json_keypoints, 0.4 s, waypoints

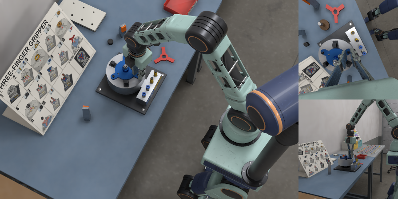R 465 -53 132, 0 0 -100, -96 26 0, 16. Base. Camera 49 682 1849, 17 -35 -92, -89 -47 1
{"arm": {"points": [465.4, -53.1, 251.7, 482.3, -58.2, 131.6, 447.5, -48.7, 131.7]}, "base": [0.0, 0.0, 0.000]}

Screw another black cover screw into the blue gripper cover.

{"arm": {"points": [465.4, -52.8, 251.6, 479.5, -42.3, 131.5, 449.9, -62.9, 131.6]}, "base": [-0.1, 0.2, 0.000]}
